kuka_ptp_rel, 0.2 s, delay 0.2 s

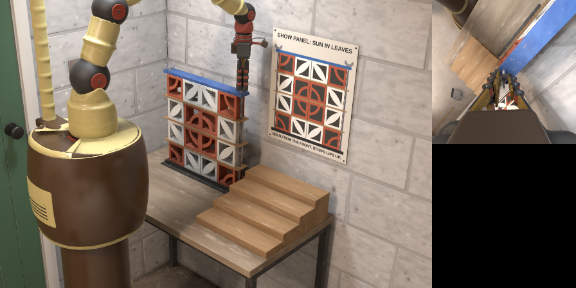R joints 4 23 26 76 1 55 -141, 681 -41 482, 0 1 -100, 68 73 0, 18. Torso joints 410. Base. Camera -917 -1638 1255, 61 67 -41, 74 -67 1

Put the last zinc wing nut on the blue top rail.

PTP_REL {A1 -0.09, A2 0.07, A3 0.09, A4 0.01, A5 -0.23, A6 -0.33, A7 1.71}
GRIP(8.4)
